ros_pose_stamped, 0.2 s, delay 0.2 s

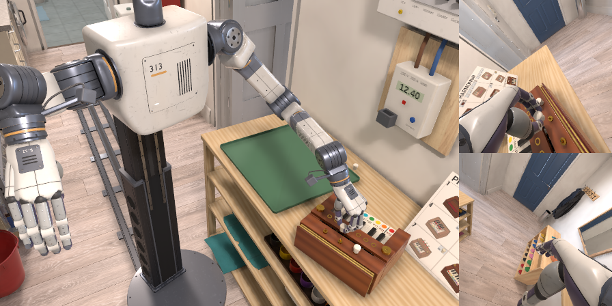R 391 -411 577, 0 0 -100, 94 -34 0, 96, tips 15 -12 123, 21 106 124, 4 106 125, -13 107 122, -28 104 102. L 559 281 182, 0 1 -100, -100 5 0, 12, tips 15 -33 124, 24 -61 125, 7 -60 125, -10 -42 56, -22 -42 51. Base. Camera 905 -492 1056, -59 53 -61, 66 75 0
right_pose: {position: {x: 0.3911, y: -0.4106, z: 0.5767}, orientation: {x: -0.819, y: -0.574, z: 0.001, w: 0.000}}
right_gripper: {position: 0.0960}
right_thumb: {thumb_x: 0.0150, thumb_y: -0.0121, thumb_z: 0.1231}
right_index: {index_x: 0.0211, index_y: 0.1057, index_z: 0.1242}
right_middle: {middle_x: 0.0040, middle_y: 0.1063, middle_z: 0.1253}
right_ring: {ring_x: -0.0125, ring_y: 0.1067, ring_z: 0.1216}
right_little: {little_x: -0.0281, little_y: 0.1044, little_z: 0.1022}
left_pose: {position: {x: 0.5590, y: 0.2812, z: 0.1821}, orientation: {x: -0.688, y: 0.726, z: 0.004, w: 0.001}}
left_gripper: {position: 0.0120}
left_thumb: {thumb_x: 0.0149, thumb_y: -0.0334, thumb_z: 0.1242}
left_index: {index_x: 0.0241, index_y: -0.0613, index_z: 0.1254}
left_middle: {middle_x: 0.0066, middle_y: -0.0597, middle_z: 0.1246}
left_ring: {ring_x: -0.0103, ring_y: -0.0419, ring_z: 0.0562}
left_little: {little_x: -0.0219, little_y: -0.0418, little_z: 0.0513}
base: {forward: 0.0000, left: 0.0000, turn_left: 0.000}

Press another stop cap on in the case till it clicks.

right_pose: {position: {x: 0.3904, y: -0.4103, z: 0.5771}, orientation: {x: -0.819, y: -0.574, z: 0.000, w: 0.000}}
right_thumb: {thumb_x: 0.0149, thumb_y: -0.0120, thumb_z: 0.1231}
left_pose: {position: {x: 0.5639, y: 0.2757, z: 0.1593}, orientation: {x: -0.678, y: 0.735, z: 0.000, w: 0.000}}
left_gripper: {position: 0.0000}
left_thumb: {thumb_x: 0.0171, thumb_y: -0.0507, thumb_z: 0.1186}
left_index: {index_x: 0.0221, index_y: -0.0509, index_z: 0.1220}
left_middle: {middle_x: 0.0061, middle_y: -0.0535, middle_z: 0.1221}
left_ring: {ring_x: -0.0100, ring_y: -0.0417, ring_z: 0.0563}
left_little: {little_x: -0.0215, little_y: -0.0418, little_z: 0.0513}
base: {forward: 0.0001, left: 0.0000, turn_left: 0.000}
